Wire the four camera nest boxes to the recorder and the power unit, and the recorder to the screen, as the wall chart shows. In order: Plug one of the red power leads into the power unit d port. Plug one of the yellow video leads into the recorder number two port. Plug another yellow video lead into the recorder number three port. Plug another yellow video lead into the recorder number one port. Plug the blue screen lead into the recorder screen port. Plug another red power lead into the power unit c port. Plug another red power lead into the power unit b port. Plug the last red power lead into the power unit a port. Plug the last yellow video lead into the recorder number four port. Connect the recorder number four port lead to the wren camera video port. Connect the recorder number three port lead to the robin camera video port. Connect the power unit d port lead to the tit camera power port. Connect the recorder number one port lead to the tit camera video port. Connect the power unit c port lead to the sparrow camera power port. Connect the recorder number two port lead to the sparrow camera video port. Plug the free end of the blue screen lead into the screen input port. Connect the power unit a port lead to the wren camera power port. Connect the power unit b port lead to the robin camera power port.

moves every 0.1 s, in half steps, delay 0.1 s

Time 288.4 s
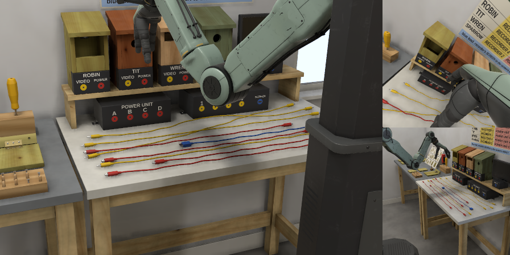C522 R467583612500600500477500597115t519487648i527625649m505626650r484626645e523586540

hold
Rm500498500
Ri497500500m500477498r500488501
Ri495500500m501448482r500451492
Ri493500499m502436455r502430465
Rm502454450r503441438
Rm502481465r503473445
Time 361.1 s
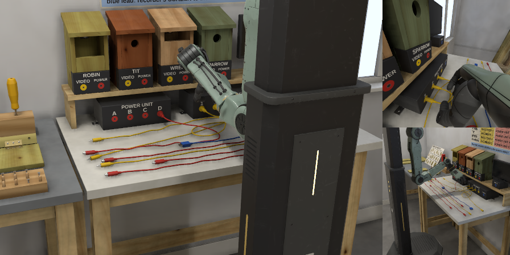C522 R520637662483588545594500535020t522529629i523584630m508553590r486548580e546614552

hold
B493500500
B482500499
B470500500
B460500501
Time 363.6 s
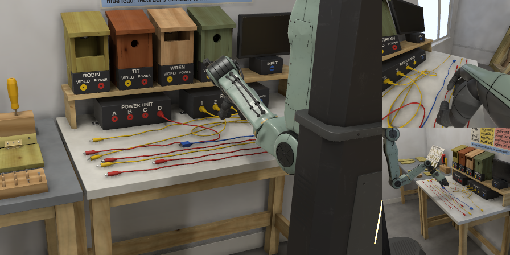C522 R537633616478588543589500546019t522529629i523583630m508553590r486548580e565614503

R484482504502464502500
R478494502500464502500
R474502503500464500500
R472506505502462502500
R476508505502464502500
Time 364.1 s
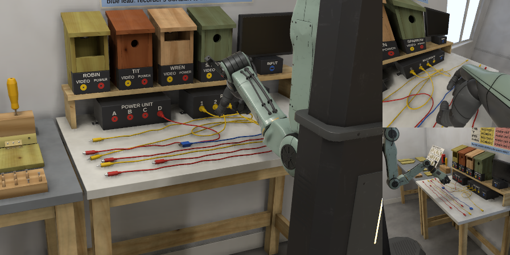C522 R531632616464587533567500574019t522529629i523583630m508553590r486548580e567614499

R478508502502464502500
R478508502500464502500
R480506502500464502500
R480506504502464502500
R480508504500464502500
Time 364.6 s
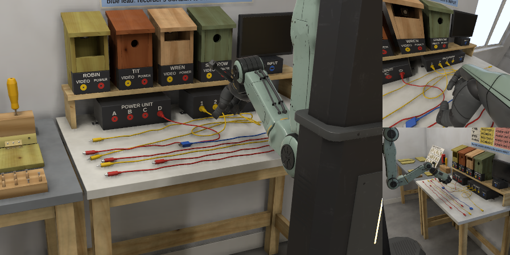C522 R524634617454587519537500593019t522529629i523583630m508553590r486548580e566614498

R478508504500464502500
R478506504500464502500
R476506505500464500500
R474510505500462500500
R470514503500462502500
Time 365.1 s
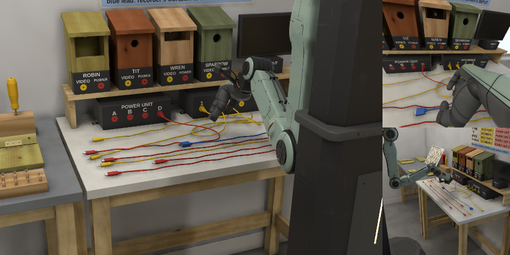C522 R517636617450586501502500600019t522529629i523583630m508553590r486548580e564614506

R468520502500464502500
R468534500500464502500
R470548497498466502500
R475548495498472500500
R481542494500478500500
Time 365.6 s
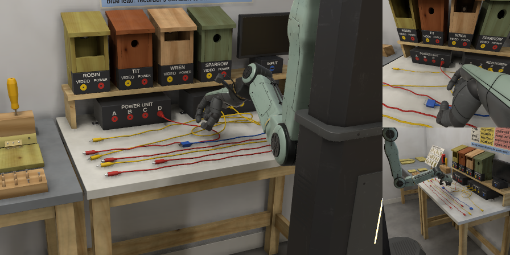C522 R509646616451586484470501595019t522529629i523583630m508553590r486548580e563614514

R487528495500486502500
R494514499500494500500
hold
R500500500500500500500
hold
hold
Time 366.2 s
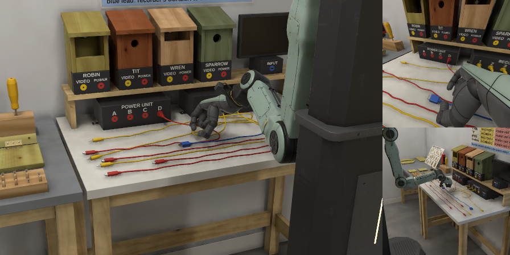C522 R507650616452586481463500593019t522529629i523583630m508553590r486548580e563614516

R479516490t500503500i500496500
R460530480t500504500i500495500
R464538482t500504500
R476538487t500503500i500497500
R489524491
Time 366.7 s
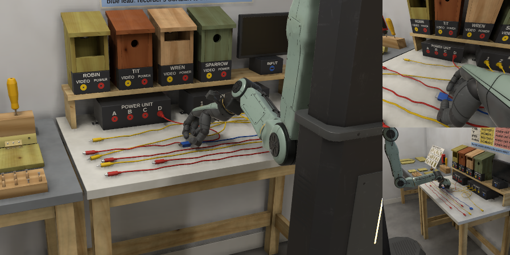C522 R500657613453586481463501593013t522533629i523579631m508553590r486548580e562614514

R499508494502498502500t500499499i500498499
R505502489500496502500t500498500i500499500
R507504487500496500500
R503504494t500502500i500497499m500500499r500500499
R500506500t500500501i500499500m501500500r500500501
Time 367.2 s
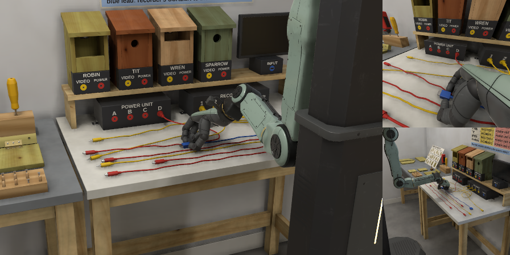C522 R500659610452586480461500592013t523533628i523578630m508553590r486548580e563614512

R498508502t500503500i501496500r500500501
R498508502t499505501i500496501m500500501
Rt499505500i500496501
Rt499502500i500496501
Ri500498500m500500499r500500499
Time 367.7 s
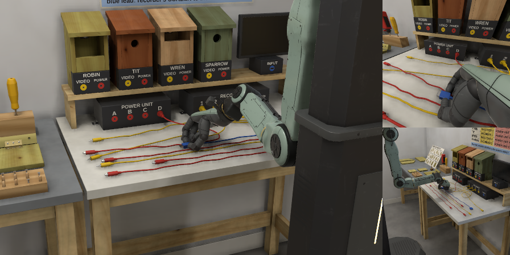C522 R500659611452586480461499592007t523536629i524574631m508552590r486548580e563614512

Rt500504498i501496498m500500497r500500497
Rt500506497i501494497m500500496r500500496
Rm500500496r500500496
Rm500500496r500500496
Rm500500496r500500497
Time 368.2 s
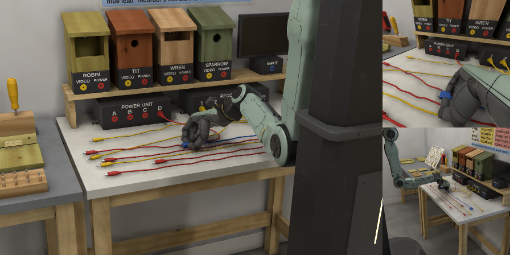C522 R500659611452586480461499592006t523537628i524573630m508552584r486549575e563614512

Rm500500496r500500497
Rm500500496r500501497
R502500498
R502492498m500500497r500501497
R504476502500504500500
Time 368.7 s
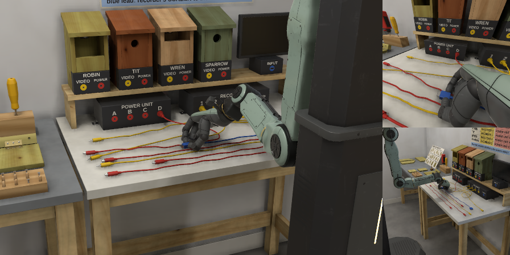C522 R500659610453586480461500592006t522537628i524573630m508553579r486550571e563614512

R511460505500510500500m500501497r500501497
R517452506498518500500
R521452508498522500500
R519462508500520500500
R513476507500514500500
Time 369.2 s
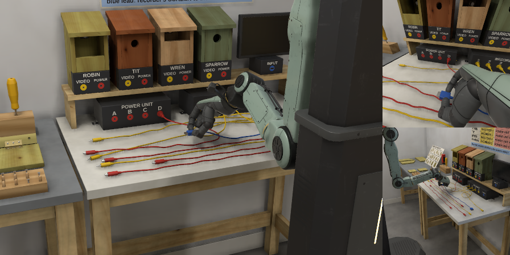C522 R505647612450586487476500597007t522537628i524573630m508554576r486551568e563614508

R508488503500508500500
R504494502500504500500
hold
hold
R500500500
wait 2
R502486502500508500500t501510496i502490496m500500501r500501501
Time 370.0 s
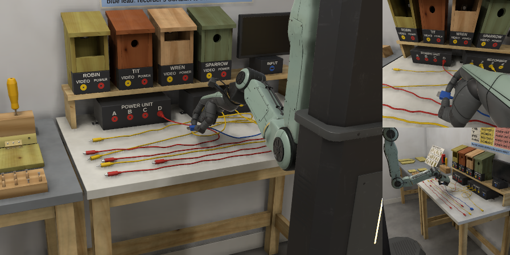C522 R506645613449585489480500598007t522537628i524573630m508554576r486551568e564614508

R507472505500518500500t502517493i503484492
R518462516500526498500t502520491i504482490
R532458531500532498500t502521490i504481489r500500499
R548462549502534500500m500500499
R562474565502532500500
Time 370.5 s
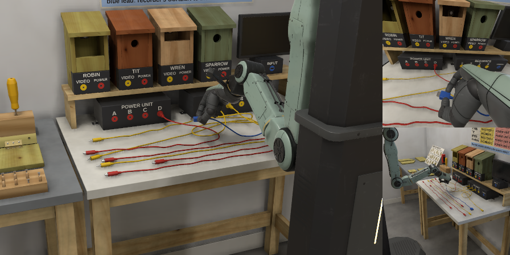C522 R511636618449586501502500600006t522538628i524572631m508554577r486551568e563614508

R570482571500530500500
R571488573500532498500
R570492571500534498500
R568494569500534498500
R566496567500536498500
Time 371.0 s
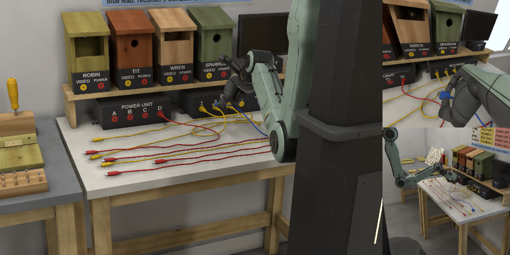C522 R531632638451586516532501595006t522538628i524573631m508554576r486551568e563613520

R562498563502538498500
R562502563502538498500
R562502563500536498500
R564504565500536498500
R566508567500536498500
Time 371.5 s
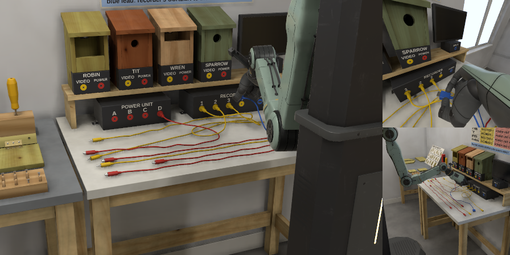C522 R549632657460586531563501578006t522538628i524573631m508554576r486551568e562610532

R568514571500534498500
R568518571500534498500
R564524571502532498500
R560532572502530498500
R544540566500528498500
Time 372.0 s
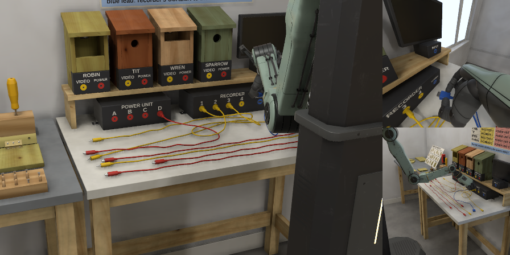C522 R568637677472586542584501555006t522538628i524573631m508554576r486551568e563604550

R527544557500528498500
R516546549500526498500
R503544540500524498500
R495536529500518498500
R496522515500510498500
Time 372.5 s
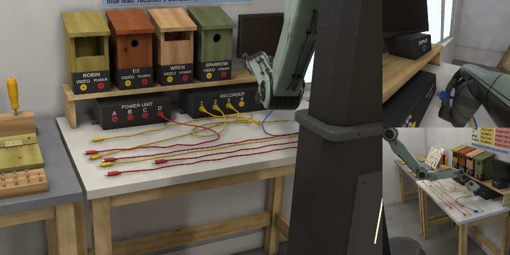C522 R575649691483587547594501533006t522538628i524573631m508554576r486551568e561594566

R497510506
R498502500500502500500
hold
hold
R498502500
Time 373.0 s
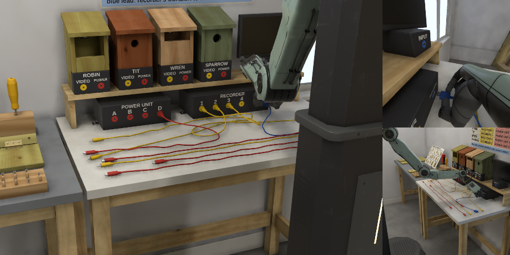C522 R574651692485587548595500530006t522538628i524573631m508554576r486551568e560593567

hold
R500500500
hold
R498500504
R497500508500502500500
R497500508502504500500
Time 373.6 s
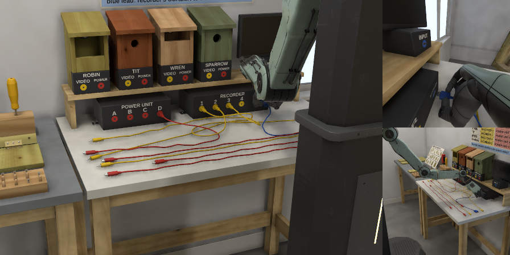C522 R574651693485587548595500530006t522538628i524573631m508554576r486551568e560592568

R497498506
R498498504
R498498504
R500500504
R501500506
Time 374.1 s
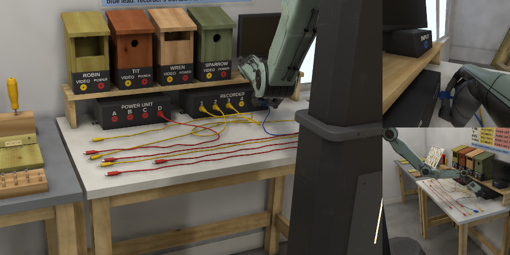C522 R573651695486586548596500528006t522538628i524573631m508554576r486551568e559591570

R498500504
R494500503
R494500505
R497500506
hold
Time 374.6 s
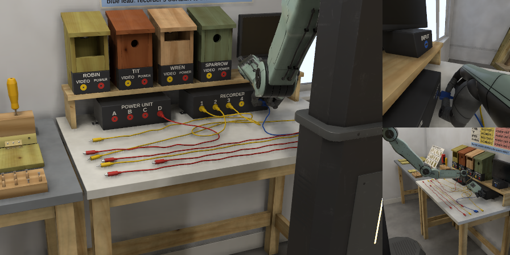C522 R573651695486586548596500528006t522538628i524573631m508554576r486551568e559590570

R495498507
hold
R497500508
hold
R497498506
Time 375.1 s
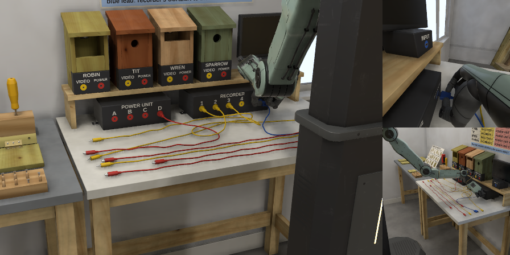C522 R573651695486586549596500528005t520538628i524573631m508554576r486551568e559590571

hold
hold
R500498498t505520491m500501500
R501498492
R503502490
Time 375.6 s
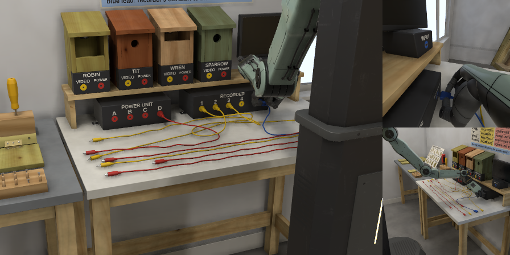C522 R573651695486586549596500528006t521538628i524573631m508554576r486551568e559591569

R503502492
hold
R502500500
hold
hold
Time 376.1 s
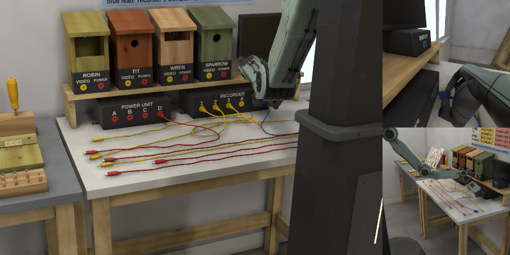C522 R574651693486586549596500528006t522538629i524573631m508554576r486551568e560592568

hold
R498496500498498500500
R494496503498496500500
hold
R496500504
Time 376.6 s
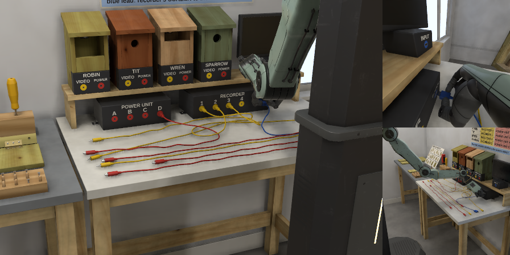C522 R573651694485587547595500530006t522538629i524573631m508554576r486551568e560592569

R497498506
R499498506
R500500504
hold
R498500502
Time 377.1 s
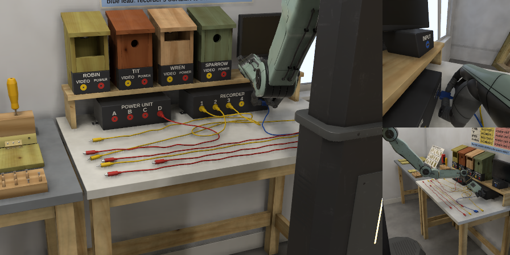C522 R573651695485587547595500530006t522538629i524573631m508554576r486551568e560591570

R494500503
R496500504
R501500506
R499498506
R496498504
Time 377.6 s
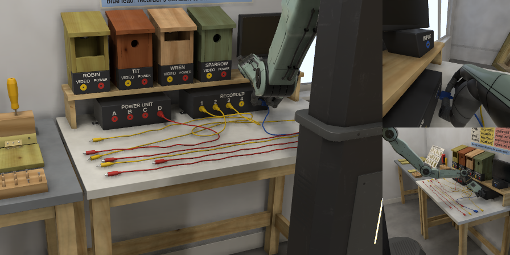C522 R573651695485587547595500530006t522538629i524573631m508554576r486551568e559590570

hold
hold
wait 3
R499502506506494501500
R499502508510492503500
R497500510508494503500
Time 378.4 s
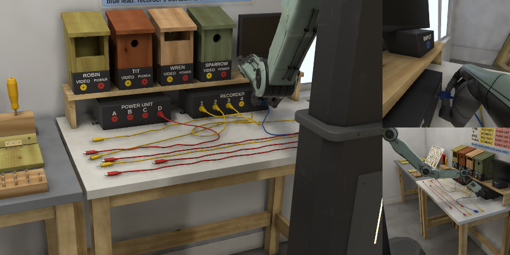C522 R573651695483585549595500532006t521538629i524573631m508554576r486551568e560592569

R494498515
R492498517
R490498519
R488498519
R488498519
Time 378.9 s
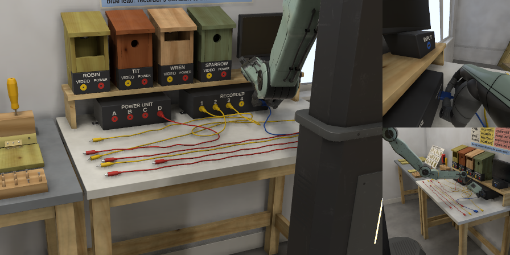C522 R573651697482584551594500534006t519539628i524573631m508554576r486551568e560590570

R492498515t508520491i504480488
hold
R495500509
R497500506
hold
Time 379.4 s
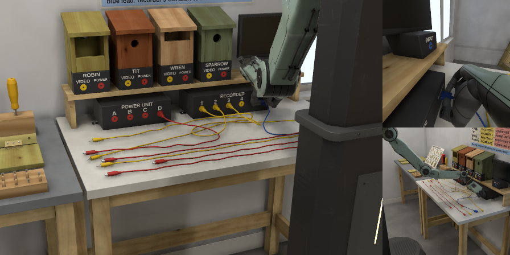C522 R572651697482584551594500534006t520538628i524573631m508554576r486551568e560591570

hold
hold
R498500504t503511496i502489495
R498500502t499500500i500499500
Rt500499500i500501500
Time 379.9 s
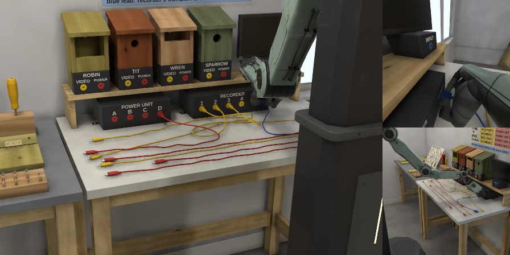C522 R572651697481584551594500534006t521538629i524573631m508554576r486551568e560591570

Rt500499500
Rt501499500i500501500
R500498500i500501500
R502492496500496500500t500495501i499504499
R503486490500490500500t500495501
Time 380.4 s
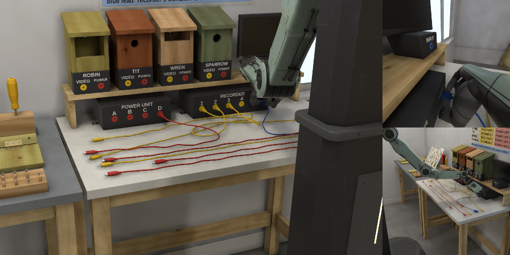C522 R572651698481584551594500534010t521536629i524575631m508554576r486551568e560591569

R503478475500482498500t500498500i499504500m500499503r500499502
R502468462500478500500t501501499i500501500m500498508r500499506
R494464450500474500500t501502499m500498509r500497508
R486464443500472500500m500499508r500498508
R472470435498472500500m500500506r500499506
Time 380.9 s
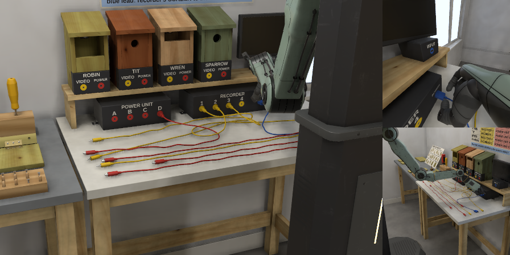C522 R571644689474584547587500549013t522533629i523579630m508552583r486550573e563599558

R457474426498470500500
R445478424500470500500r500500502
R441482422500470500500
R439486422498470502500m500500501
R437490425498468502500
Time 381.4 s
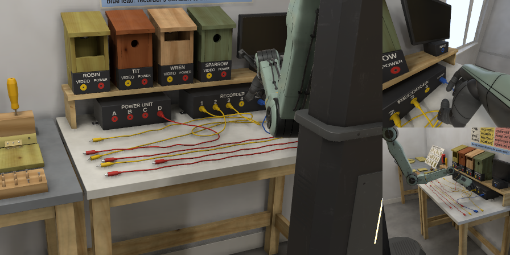C522 R559637669463585538570499571012t522534628i523579630m508552589r486548579e563608539

R435494425498466500500
R437496425498464500500
R439496426498464502500
R442498428498462502500
R442500432498462500500
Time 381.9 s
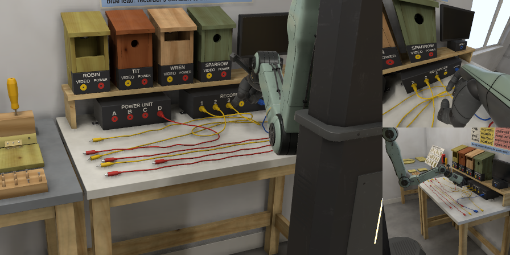C522 R539634646452585523542499591012t522534628i523579630m508552590r486548580e563613520

R444502434498464500500
R444502432498464500500
R442502430498462500500
R440500428498462502500
R437502427498464502500
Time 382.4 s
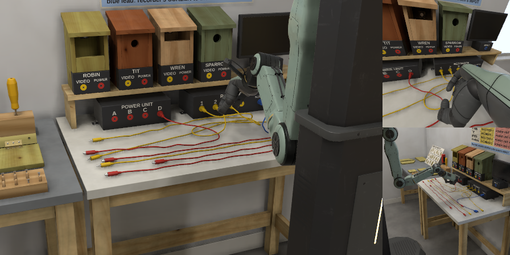C522 R523634626448586505508500600012t522534628i523579630m508552590r486548580e564614511

R435504423498466500500
R435502423498468500500
R435502423498468502500
R435502423498470502500
R435504425498470500500
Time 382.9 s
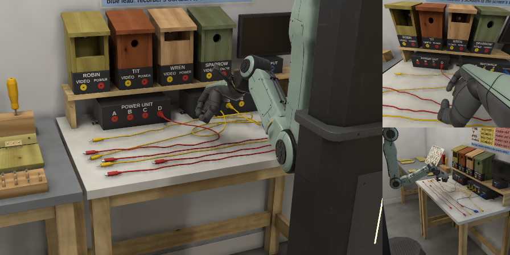C522 R505635604450586489478500597012t522534628i523579630m508552590r486548580e565614502

R437504427498468500500
R442504436498466500500
R450502449500464500500
R462500466498468502500
R476502481498474502500
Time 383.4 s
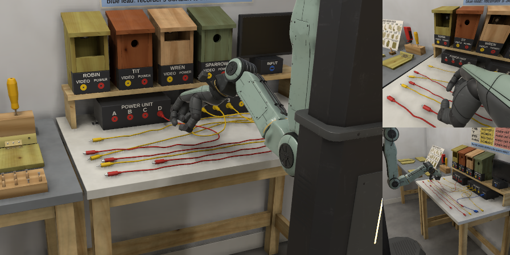C522 R490635586456586474449500586012t522534628i523579630m508552590r486548580e565614502

R487502489498484500500
R496500496498494500500
hold
hold
hold
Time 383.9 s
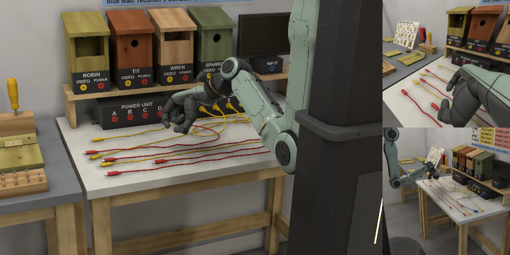C522 R488635584459586469441500580012t522534628i523579630m508552590r486548580e564614504

R500510500e500510500
R500526500e500526500
R500540500e500538500
R500548500e502542498
R500548500e502542498
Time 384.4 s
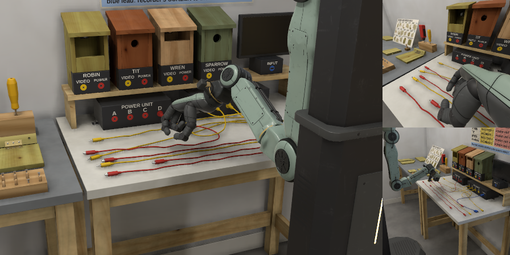C522 R488644584459586469441501580012t522534628i523579630m508552590r486548580e565621504

R500540500e500540500
R500526500e498538504
hold
hold
hold
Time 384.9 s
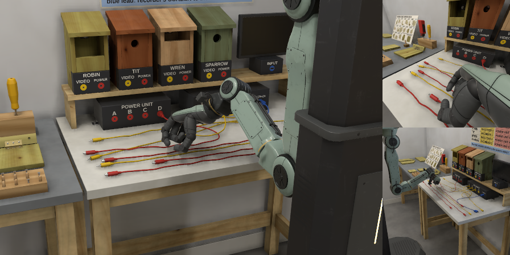C522 R488649584459586469441500580012t522534628i523579630m508552590r486548580e564629505

hold
R500502500
R496504496
R480516484
R467528474
R469534475
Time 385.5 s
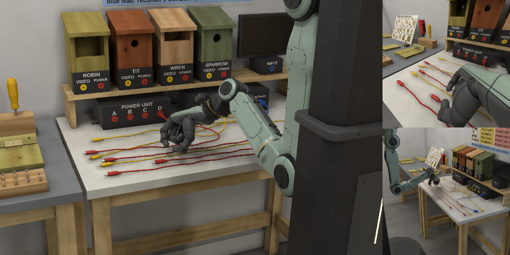C522 R485652582459586469441501580012t522534628i523579630m508552590r486548580e565629503

R478534484
R491528491
R498518498t500502500i500498500
R500510500t500505500i500495500
R500506500
